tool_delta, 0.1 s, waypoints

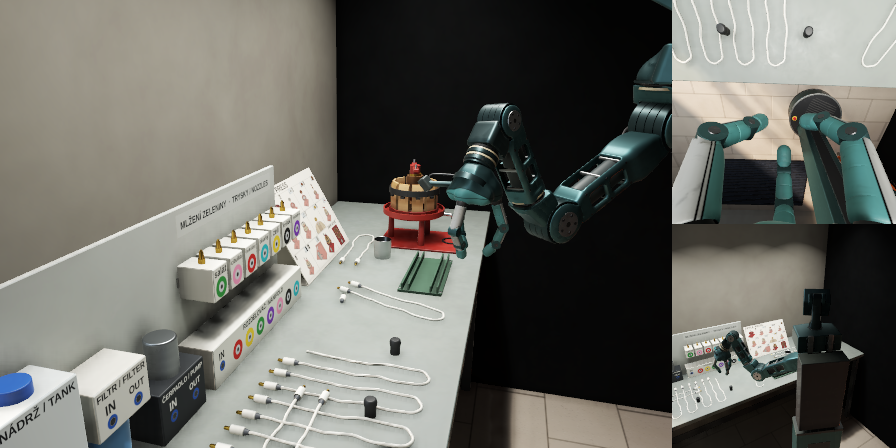R 255 349 1004, 0 100 0, 71 0 70, 43, tips 0 -30 153, 26 15 153, -25 15 153. Base. Camera 637, 0 29 96, 100 1 0

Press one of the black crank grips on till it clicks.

R501501500500500501501t500499500i501500500m500500500 B499500513
